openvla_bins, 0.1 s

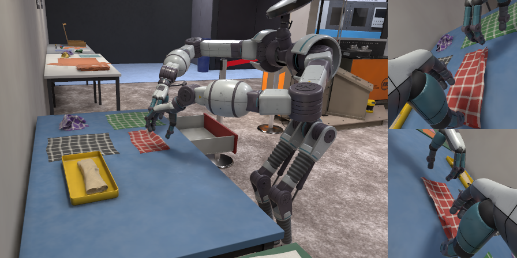R -184 -64 1694, -17 98 14, -27 10 -96, 63, tips 21 16 153, 30 100 155, 6 100 155. L -151 10 1486, -24 90 38, 84 38 -39, 64, tips 21 -16 153, 30 -100 155, 6 -101 154. Base. Camera 1433, 4 -94 -33

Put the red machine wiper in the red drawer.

127 127 126 131 117 123 136 128 128 128 128 128 128 128 128 128 124 127 126 125 141 129 137 128 128 128 128 128 128 128 128 128 128 128 128
